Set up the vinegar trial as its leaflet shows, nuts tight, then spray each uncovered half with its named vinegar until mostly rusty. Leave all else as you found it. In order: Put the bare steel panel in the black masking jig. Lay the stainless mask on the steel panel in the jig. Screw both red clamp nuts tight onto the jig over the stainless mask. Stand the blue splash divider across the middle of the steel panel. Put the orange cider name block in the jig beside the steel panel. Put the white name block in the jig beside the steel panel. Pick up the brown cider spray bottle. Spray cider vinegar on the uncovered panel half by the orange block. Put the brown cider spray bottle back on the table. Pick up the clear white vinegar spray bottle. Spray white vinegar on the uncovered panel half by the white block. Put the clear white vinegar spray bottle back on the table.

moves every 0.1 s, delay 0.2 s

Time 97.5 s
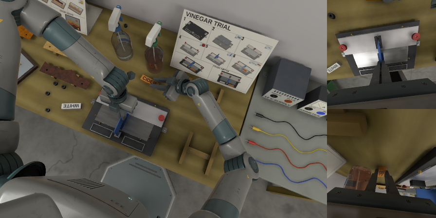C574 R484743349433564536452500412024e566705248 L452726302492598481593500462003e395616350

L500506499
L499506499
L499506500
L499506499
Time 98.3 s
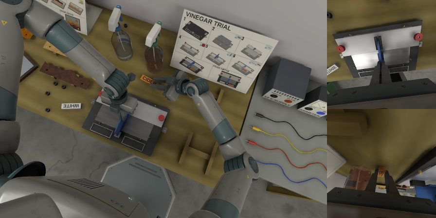C574 R484743349433564536452500412024e566705248 L452730302492598481593500462003e395619351

L500506499
L500505499
hold
hold
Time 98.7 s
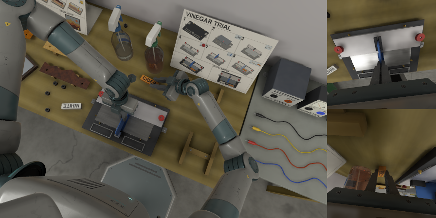C574 R484743349433564536452500412024e566705248 L452732302492598481593500462003e396621351

L500499499
hold
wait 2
R505491495 L500499499500500500525
R512482490
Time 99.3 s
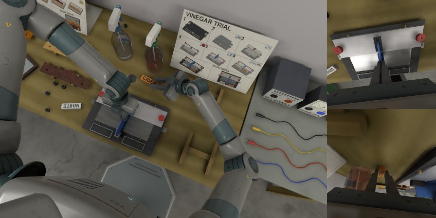C574 R484743349433564536452500412024e566705248 L453733302492598481593500462003e396622351

R520471479
R524466467500499500500 L499498499
R521469452500498501500 L499488499
R514476440500497501500 L497476501
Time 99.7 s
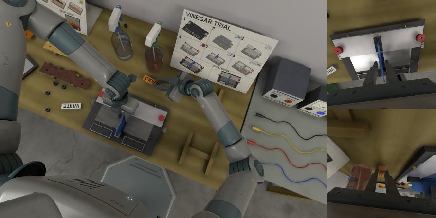C574 R488737345433565537452500412024e570703246 L453733303492598481593500462028e396622351

R502483432500496501500 L491458504501494499500
R492487430500496500500 L482448507502487498520e458461491
R481490431500496500500 L464454509503474496500
R473493432499496500500e509503467 L449469512504464495500
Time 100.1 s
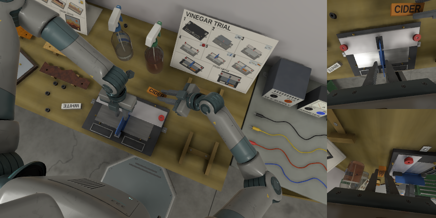C574 R493729325432564535455500411024e581700232 L451724303493598481594500465028e392617350

R467496434499496500500e503506470 L442486517503456494500
R465497436499496500500e500508473 L444497522501453494500
R463500437500496501500e494513472 L450504526499453493500
R465503438500497501500e491516471 L453508527498453492500
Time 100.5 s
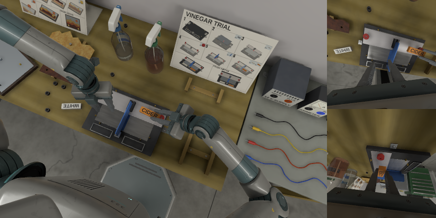C574 R484727302431565532458500409024e585701219 L435713308507599485600494507048e363609343

R467509442500497501500e481524466 L455510524496453492500
R471513448e470532459 L454511519494453491500
R479517463e467531460 L452512513492454491500
R488518477e475521468 L451513508491455490500
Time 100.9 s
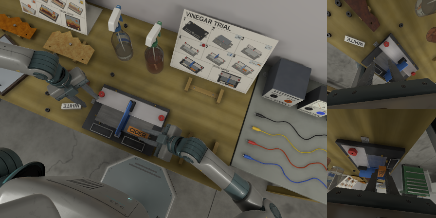C574 R472728282429564530461500408024e582707208 L419716318524597490579486560048e327618325

R495514490 L447515503489456489500
L443518500487457489500e450530403
L443524498487461489500e464517413
L447530496488467491500e477501435
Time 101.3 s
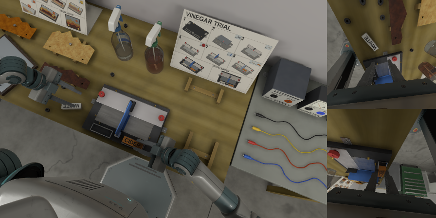C574 R468734274429564529462500407024e573715196 L401721320540592496535489593048e302632295

L462533497492477494500e489495466
L483528498e498493496
L497518499e502495509
L501509499
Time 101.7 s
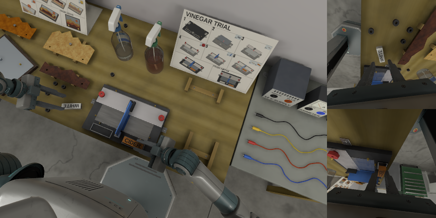C574 R468734274429564529462500408024e573715196 L385731320550586501499500600048e293635271

hold
hold
hold
R500499498
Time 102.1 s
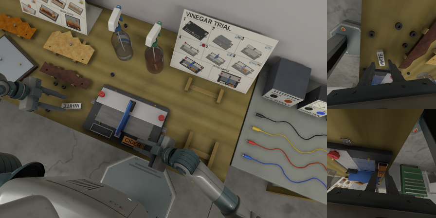C574 R468734274429564529462500408024e573715196 L385735320550586501498500600048e293634273

hold
L502499500
R502499499 L503498500
hold
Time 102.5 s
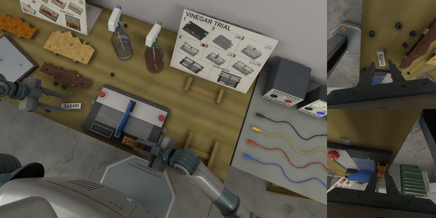C574 R468734274429564529462500408024e572715196 L385735320550586501498500600048e293634273

hold
hold
R500502498
R500505498500499500500
R500507498
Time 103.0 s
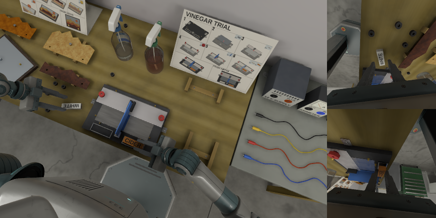C574 R468734274429564529462500408024e573715196 L385735320550587501498500600048e294634274

R500508498
R501508498
R501507498
R501505498
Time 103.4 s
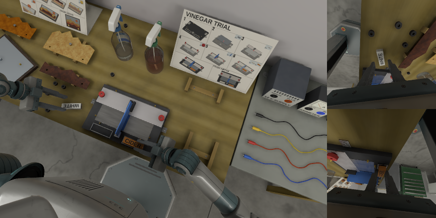C574 R468736274429564528463500407024e573715195 L385735320550587501498500600048e294634274

hold
hold
L501499498
hold
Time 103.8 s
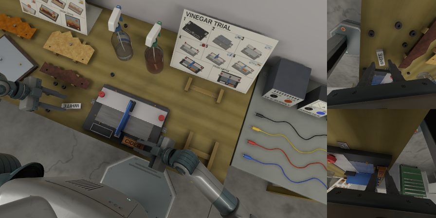C574 R468738274428564528463500407024e572715194 L385735320550586501498500600048e293634274

R501499499500500500500
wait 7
R500499499500500500514 L501500499500499500494
L504505499
L508511499
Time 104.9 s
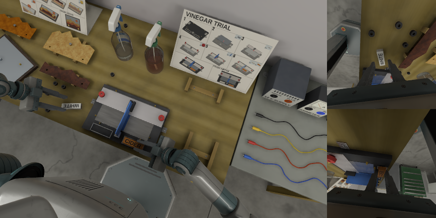C574 R468738274428564528463500407024e572715194 L385735320550586501498500600048e293634274

L510515499
R501498499 L511516499
R503490499 L509515499
R507481500500500499500 L508512498
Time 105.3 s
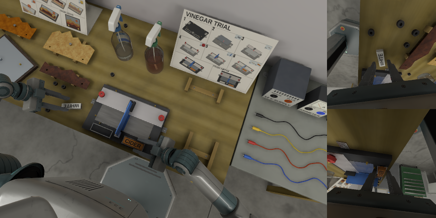C574 R467738274428564528463499407038e572715194 L387738320550586502497500600042e295634278

R519478508 L506508499
R533480516 L505506499
R548484519e538467504
R557485516e543459495 L502501499500500500460
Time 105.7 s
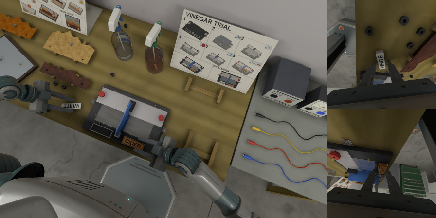C574 R470733275429564528463500407038e574714197 L390743320550586501497500600042e297635284

R556478504501500501500e543455486 L501499499500500500460
R549471493 L500498498500500500471
R534469486
R522475486
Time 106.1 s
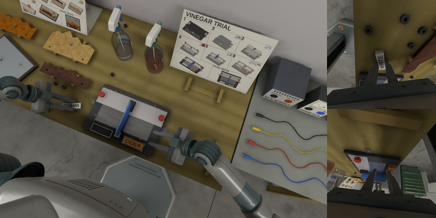C574 R487728280429564528463500407038e587701196 L391744320550586501497500600025e298635285

R511485490
hold
hold
hold
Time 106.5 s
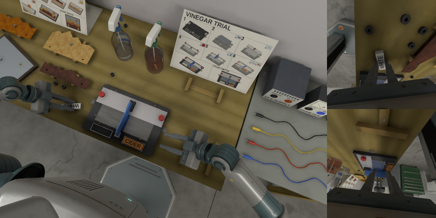C574 R497719276429564529463500407038e595691190 L391744320550586501497500600025e297635285

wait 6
L500499498
hold
hold
L500499499
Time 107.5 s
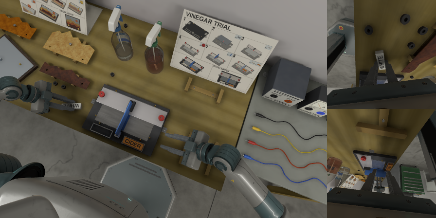C574 R497719276429564528463500407038e596690190 L391744320550586501497500600025e297635285

hold
L499497499
L496488500501501500500
L493476502502503501500
L493466509509514505500
L497463517516526509500
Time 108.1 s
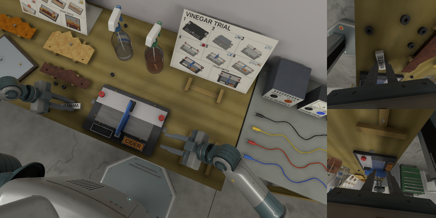C574 R497719276429564528463500407038e596690190 L390743320550586501498500600025e297635283

L507469524520536513500
L517479525521540514500
L525488520520542515500
L528492513519543515500
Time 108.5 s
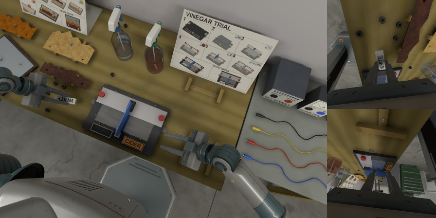C574 R497719276429564529463500407038e596690190 L389731325543590503523486596025e296634281

L529493505517544516500
L529493501516545516500
L528494499514545517500
L528495498512545517500
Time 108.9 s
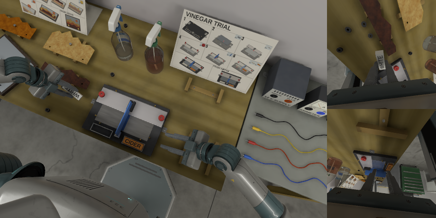C574 R497719276429564528463500407038e596690190 L398728331528596506570476567025e304634298

L527495496509545517500e550495556
L526496495507546517500
L524496492505546518500
L523496489504546519500e564491550
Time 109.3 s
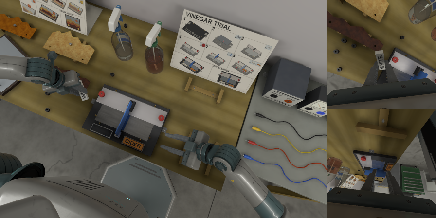C574 R497719276429564529463500407038e596690190 L407727330512599510598486517025e319634318

L522496486502546519500e569489547
L521496484500546519500
L519497480497545519500
L516498477496545520500
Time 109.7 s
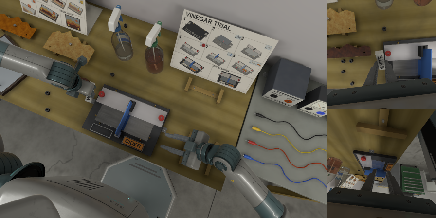C574 R497719276429564528463500407038e596690190 L416726328496599513592509462025e340631335

L513499473494544520500e580493526
L510500470492544521500e580495522
L507501467490544521500e581496516
L504502464488543521500e579503510
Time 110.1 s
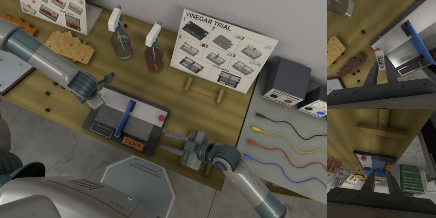C574 R497719276429564528463500407038e596690190 L422725320480597515555524420025e366629346

L502503460486543521500e580507505
L501505457485541521500e580515500
L501511453485535518500e579524493
L502518453488526515500
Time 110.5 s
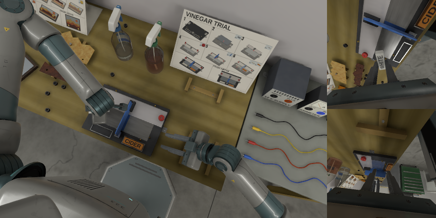C574 R497719276429564528463500407038e596690190 L424726309465592518501519402025e394629351

L501523462492516509500
L501523476
L499516489
hold
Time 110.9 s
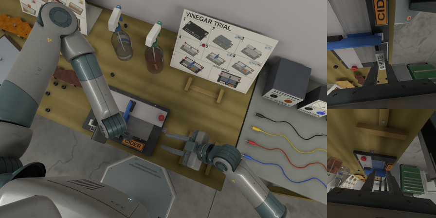C574 R498719276428564529463500407038e596690190 L425731293454586519464501407025e419639348

R498499500
hold
L500499499
hold
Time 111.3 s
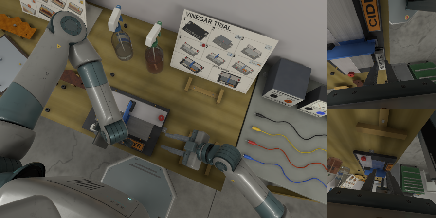C574 R497719276429564528463500407038e596690190 L425736291453586519463500407025e421644347

L499502500
L499504501
L499506501
L499506501
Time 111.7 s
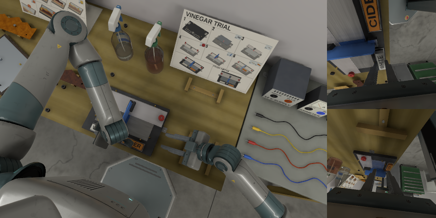C574 R498719276428564529463500407038e596690190 L425736291453586519463500407025e421644347

L499506500
L499506500
L499504499
hold
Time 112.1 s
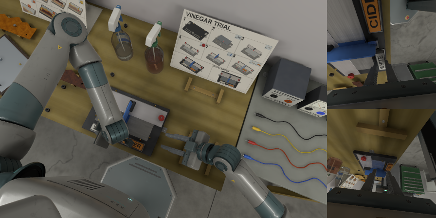C574 R497719276428564529463500407038e596690190 L425738291453586519463500407025e421646347

hold
L498503500
L497503500501501502500
L497505500
L497507500
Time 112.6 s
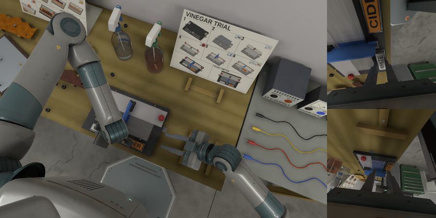C574 R497719276428564529463500407038e596690190 L425738291454587518463500407025e420646347

L497508500
hold
hold
hold
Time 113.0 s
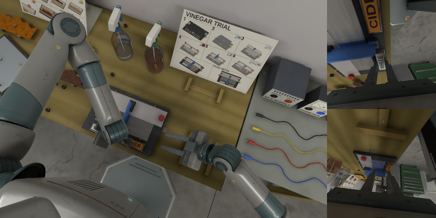C574 R498719276428564529463500407038e596690190 L425738291455587519462500407025e420646347

L496504500
L496501500
L496499500
L496497500
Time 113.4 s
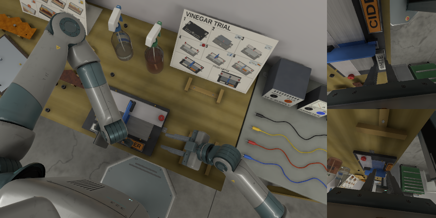C574 R498719276428564529463500407038e596690190 L425738291455587519462500407025e420646347

L497496500
L498497499
hold
hold
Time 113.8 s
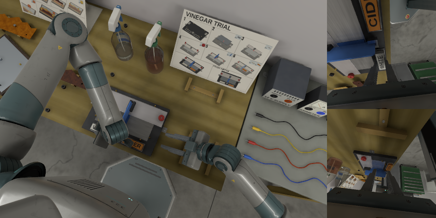C574 R497719276429564529463500407038e596690190 L425738292453586519462500407025e421646347

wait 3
L498500500
hold
L498500500
L498500500
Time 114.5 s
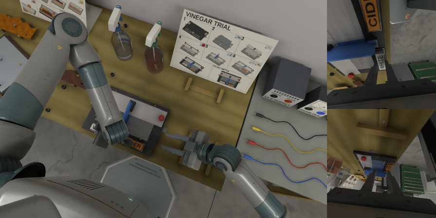C574 R498719276428564529463500407038e596690190 L425737292453586519462500407025e421646347

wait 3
L499500499
L500500499
L501501498
L500502499
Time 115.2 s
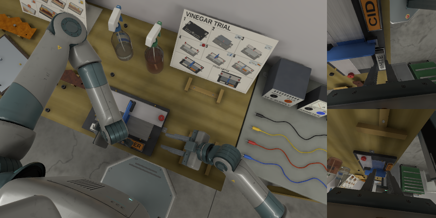C574 R497719276428564529463500407038e596690190 L424738292453586519462500407025e421646347

L499504499
L499504499
L499504499
hold
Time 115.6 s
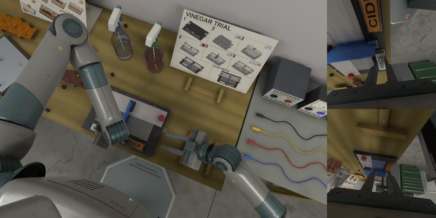C574 R498719276428564529463500407038e596690190 L425739292453586520462500407025e421646347

hold
L499499499
hold
hold
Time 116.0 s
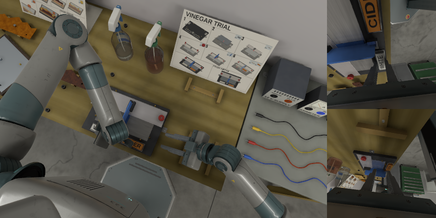C574 R497719276428564529463500407038e596690190 L425739291453586519462500407025e421647347

hold
L499500499500500500513
hold
L499499500
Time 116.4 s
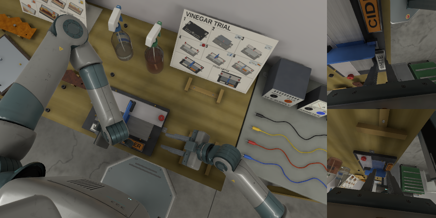C574 R497719276428564529463500407038e596690190 L425739291453586520462500407028e421647347

L499492500
L499482501
L503469506
L507459514
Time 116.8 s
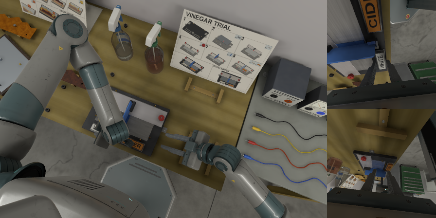C574 R498719276428564529463500407038e596690190 L425738291453586519462500407038e421647347

L511457524
L512461532
L510469531e479459504
L507476525e484466502
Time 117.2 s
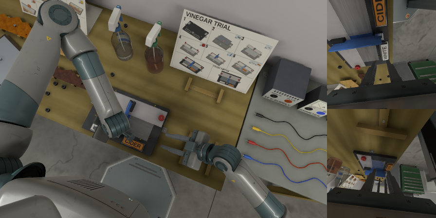C574 R498719276428564529463500407038e596690190 L428725297453586519462500408038e419635349

L503484514e492479500
hold
hold
hold
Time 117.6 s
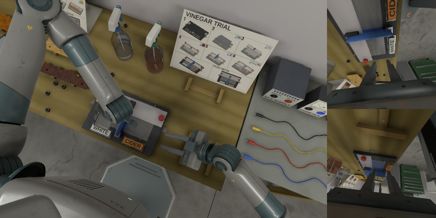C574 R497719276428564529463500407038e596690190 L430717305453586519462500407038e413622350

hold
B498501500
B492504500
B482509500
B471515500
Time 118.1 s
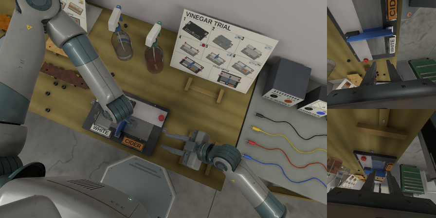C574 R497719276428564528463500407038e595690190 L430717305452586519462500407038e412622349

B460520500
B452524501
B446528501
B442530500
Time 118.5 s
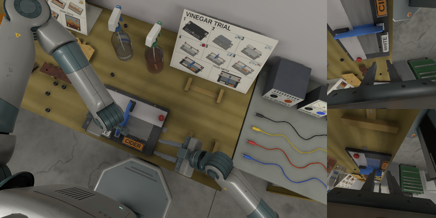C574 R488719268428564528463500407038e586690182 L421717297452586519462500407038e403622342

B440530500
B441530501
B444529501
B448527500
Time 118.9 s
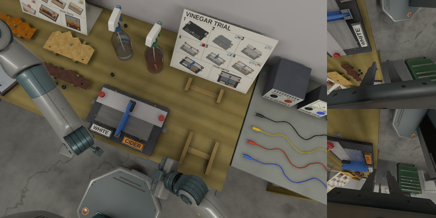C574 R467719250428564528463500407038e566690164 L400717280453586519462500407038e383622324

B454523500
B462519500
B472514500
B482509500
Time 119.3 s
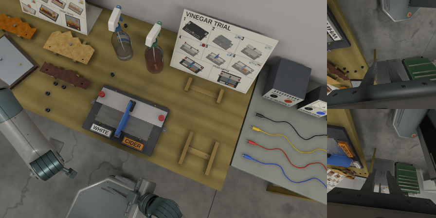C574 R448719234429564528463500407038e547690149 L381717263453586519462500407038e363622308

hold
hold
hold
hold
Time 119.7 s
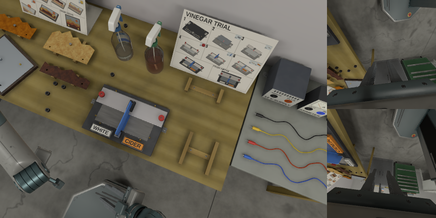C574 R441719228429564528463500407038e540690142 L373717257453586520462500407038e356622301

hold
hold
hold
hold
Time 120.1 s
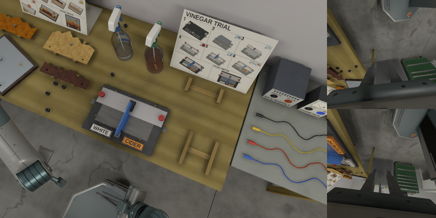C574 R442719229428564528463500407038e540690142 L375717258452586519462500407038e357622302

hold
R499500500
R499504499e500506501 L499505499e499505500
R498512499e500514501 L498513499e499513500
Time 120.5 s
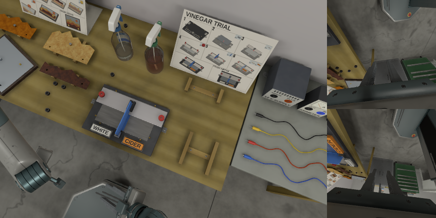C574 R442719228428564528463500407038e540690142 L374717257453586519462500407038e357622302

R498522499e499522501 L498522499e499523500
R499529499e498527499 L499529500e500529500
R499531500e499528499 L499531500e500531500
R499528500e499527500 L499529499e500529500
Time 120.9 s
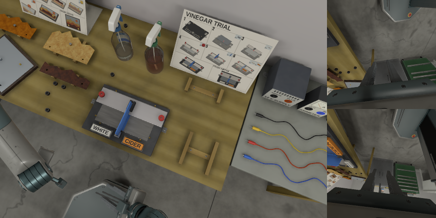C574 R441723228428564528463500407038e540694142 L374721257453586519462500407038e357626302

R499524500e500525502 L498524499e499526500
R499523499e500525501 L498523499e499524500
R499520499e501524503 L498520499e498521500
R499513499e502519503 L499513499e498515500
